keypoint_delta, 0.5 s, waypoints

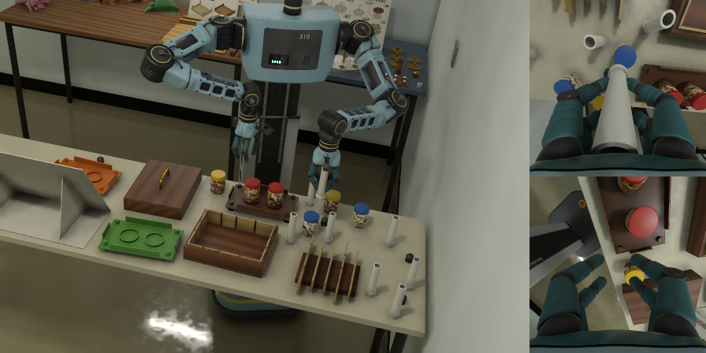R 31 1087 1716, 0 100 0, -44 0 -90, 34, tips 19 -26 131, 19 25 131, -19 25 131, -19 -25 132. L 277 1068 1545, 0 100 0, -99 0 13, 16, tips 18 16 131, 19 -16 131, -19 -6 128, -19 7 128. Base. Camera 1247, 5 56 82, 100 -9 0

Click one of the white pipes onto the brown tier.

R500500500502500504498500496i500500500m500500500r500500500 L408566540514500491484500509t500491497i500515493m500504498r500496498
